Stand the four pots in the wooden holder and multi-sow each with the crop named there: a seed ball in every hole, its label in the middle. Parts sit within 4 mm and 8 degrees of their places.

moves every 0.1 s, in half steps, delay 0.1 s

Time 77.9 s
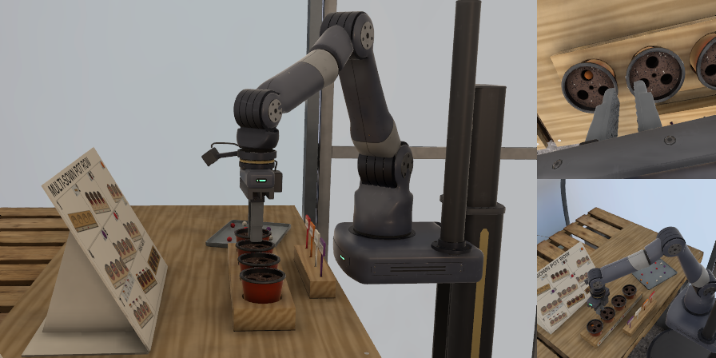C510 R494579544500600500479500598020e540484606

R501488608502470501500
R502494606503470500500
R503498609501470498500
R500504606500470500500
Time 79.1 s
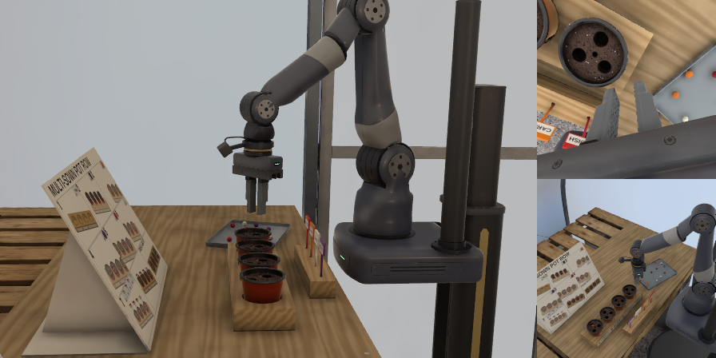C510 R493587613500600499421501562020e551471638

R499548595502472501500
R498558584502480501500
R500564567503486500500
R500558543
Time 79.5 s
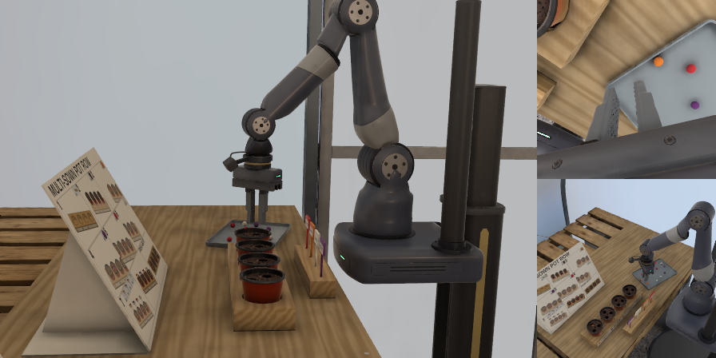C510 R493599631500600499412501548020e543473641

R498544520502498501500
R500524506
hold
hold
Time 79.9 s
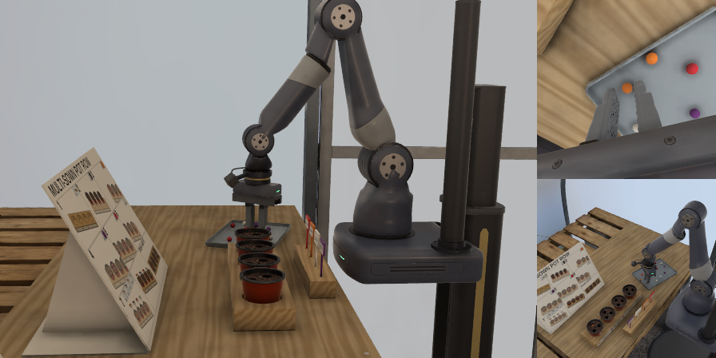C510 R493605633500600500412500547020e538475641

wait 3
R500500500
hold
hold
R500512500
R502524501
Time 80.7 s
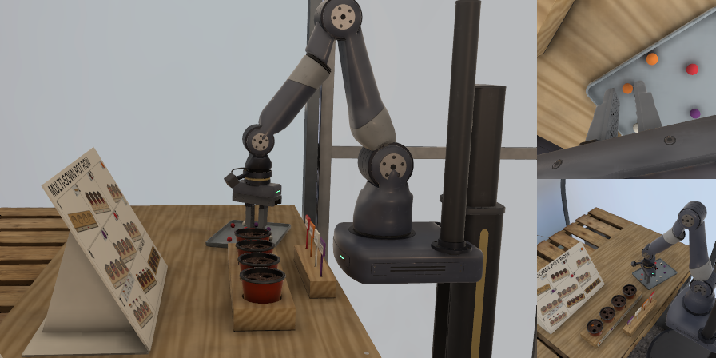C510 R493606633500600500412500547020e536475640

R502526501
R502520501
R502512501
hold
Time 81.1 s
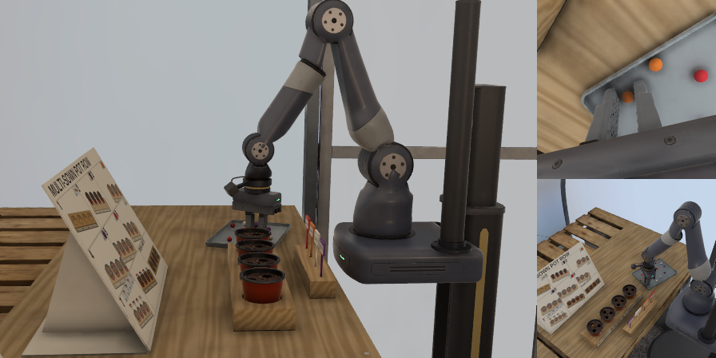C510 R493611633500600500412500547020e532477640

hold
hold
R500498500500500500489
hold
hold
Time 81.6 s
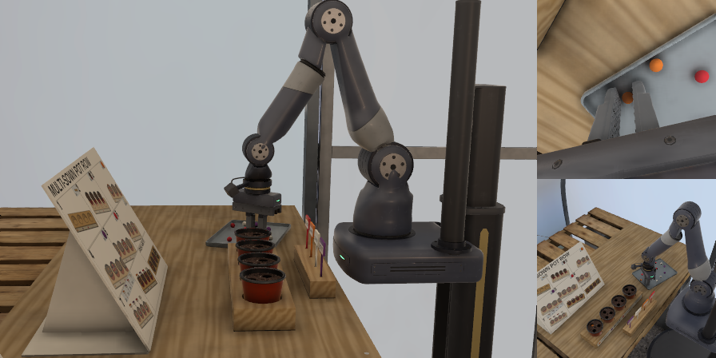C510 R493611633500600500412500547013e532477640

R502500501
R500488500
R501464498
R502440483
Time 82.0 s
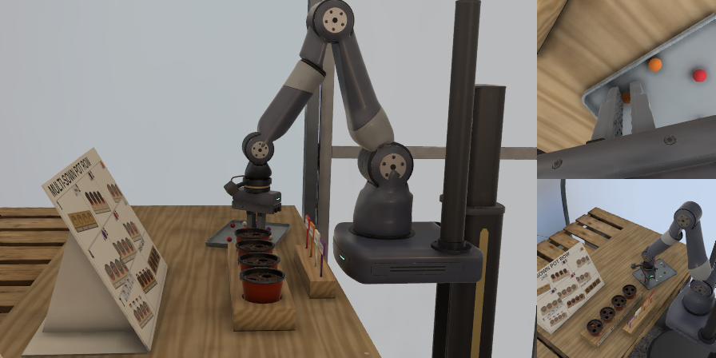C510 R493607633500600500412500547012e535476640

R503424457
R504426435
R506438420498498499500
R504446408
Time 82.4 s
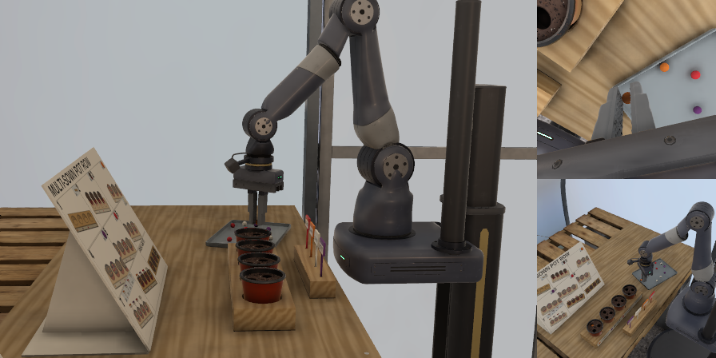C510 R494592620500600500412500547012e549472638

R504454402
R505462400500498500500
R506468396
R505474398
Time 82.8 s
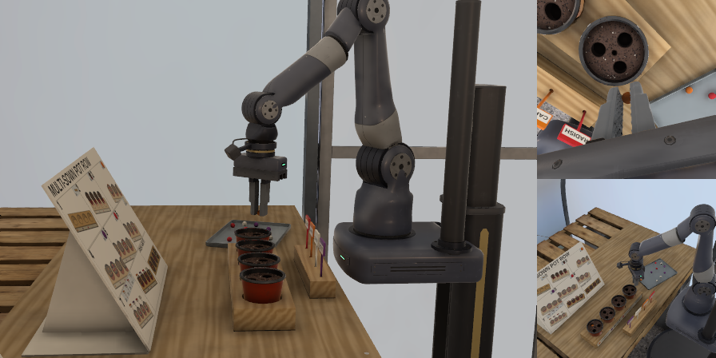C510 R495583598499600501411499546012e551472633

R505478395497498500500
R505482395
R506486393498498499500
R505490395
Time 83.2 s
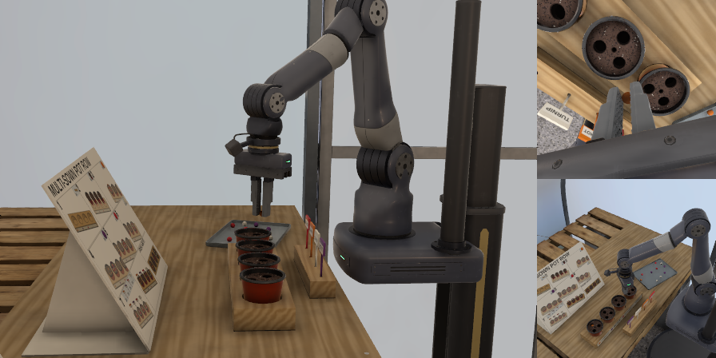C510 R497579578499600501411499545012e549473627

R506494393
R505500395
R505504398498498499500
R505510398
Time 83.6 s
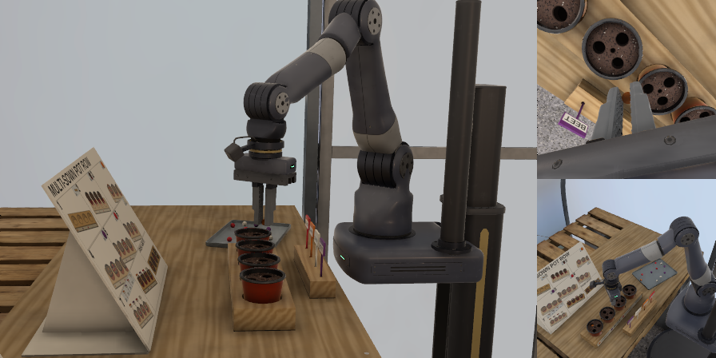C510 R498579551500600501410500544012e543480610

R506520399497498500500
R506534412
R504552426
R501556453
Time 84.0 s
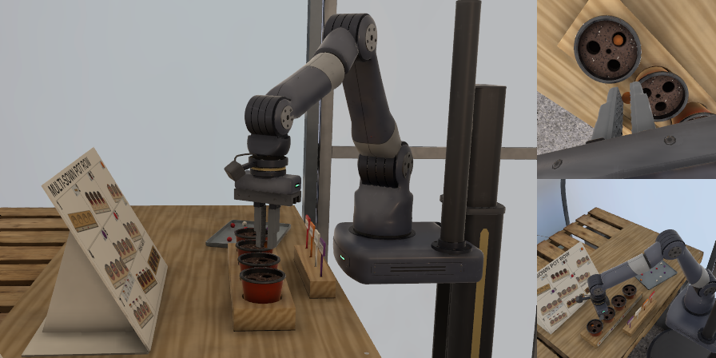C510 R499586531500600500410500543012e539490596

R502550480
R501532498
R500514503
hold
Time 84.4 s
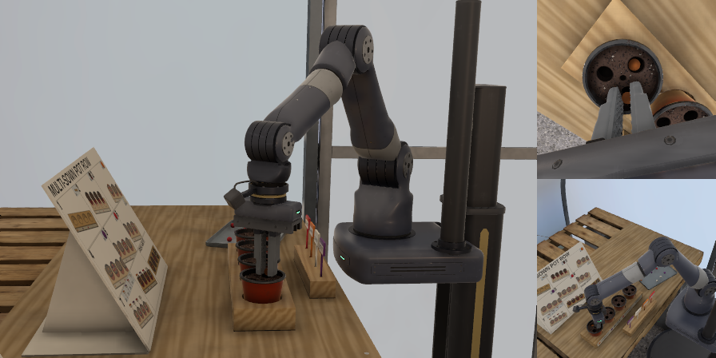C510 R500594528500600500410500543012e537494592

hold
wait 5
R503498503500500500508
hold
R500498503
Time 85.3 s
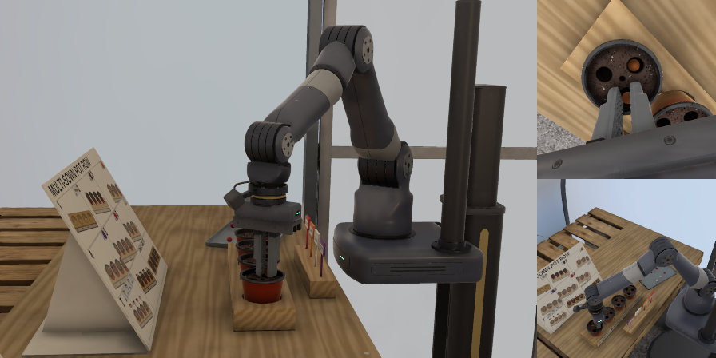C510 R500594528500600500410500543018e537494592

hold
R500486503
R500464506
R499448526
